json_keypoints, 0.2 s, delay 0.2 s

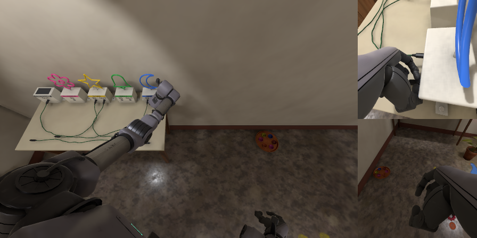R 332 -324 139, 31 33 -89, 39 -90 -19, 10, tips 15 29 109, 22 64 110, 5 44 74, -11 40 66, -27 38 60. L 536 474 32, 36 17 -92, 88 -39 27, 1, tips 13 -36 107, 22 -57 109, 5 -45 62, -12 -44 55, -28 -40 51. Base. Head 36 64. Camera 210 36 831, 35 26 -90, 59 -81 0
{"right": {"points": [294.1, -363.5, 245.6, 326.0, -310.6, 141.7, 337.6, -337.1, 136.0], "thumb": [15.4, 29.3, 108.6], "index": [22.4, 64.0, 109.6], "middle": [5.0, 43.7, 74.2], "ring": [-11.3, 39.9, 65.7], "little": [-27.1, 38.1, 59.7]}, "left": {"points": [493.3, 453.4, 142.3, 545.5, 470.1, 35.0, 527.3, 478.0, 29.4], "thumb": [13.1, -35.7, 107.5], "index": [21.8, -57.3, 109.5], "middle": [5.0, -45.2, 62.2], "ring": [-11.8, -43.6, 55.5], "little": [-27.8, -40.2, 50.6]}, "base": [0.0, 0.0, 0.000], "head": [0.633, 1.118]}

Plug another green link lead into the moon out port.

{"right": {"points": [294.7, -363.2, 245.7, 326.7, -310.2, 141.8, 338.3, -336.9, 136.0], "thumb": [15.2, 28.5, 107.9], "index": [21.9, 64.0, 109.5], "middle": [5.0, 43.6, 73.9], "ring": [-11.5, 39.8, 65.8], "little": [-27.4, 38.0, 59.8]}, "left": {"points": [491.1, 451.6, 142.3, 545.9, 467.7, 36.0, 523.4, 478.0, 29.1], "thumb": [13.4, -30.9, 107.3], "index": [21.9, -61.0, 109.1], "middle": [5.0, -44.7, 64.3], "ring": [-11.9, -42.6, 57.0], "little": [-27.9, -39.7, 52.1]}, "base": [-0.2, -0.1, 0.000]}
